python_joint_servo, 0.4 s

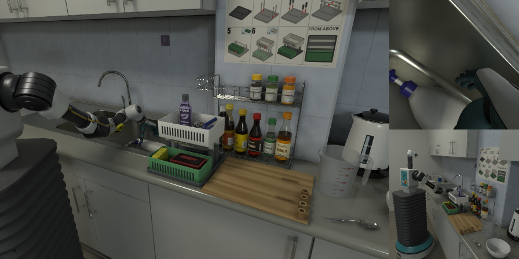R joints 46 13 44 -12 -59 30, 634 -421 753, -9 -5 -99, 82 -56 -5, 96, tips 16 -16 121, 21 109 122, 4 109 123, -12 111 119, -28 108 100. Torso joints 309. Base. Camera -749 -656 1376, 92 -3 -38, -4 -100 -1
arm.servo_j([0.805, 0.219, 0.762, -0.212, -1.023, 0.523])
arm.gripper.move(0.096)
arm.move_thumb(0.016, -0.016, 0.121)
arm.move_index(0.021, 0.109, 0.122)
arm.move_middle(0.004, 0.109, 0.123)
arm.move_ring(-0.012, 0.111, 0.119)
arm.move_little(-0.028, 0.108, 0.100)
torso.move(0.309)
base.move(0.000, 0.000, 0.000)

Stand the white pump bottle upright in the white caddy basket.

arm.servo_j([0.805, 0.216, 0.738, -0.225, -0.994, 0.536])
arm.move_thumb(0.015, -0.016, 0.121)
arm.move_middle(0.004, 0.110, 0.123)
arm.move_little(-0.028, 0.109, 0.099)
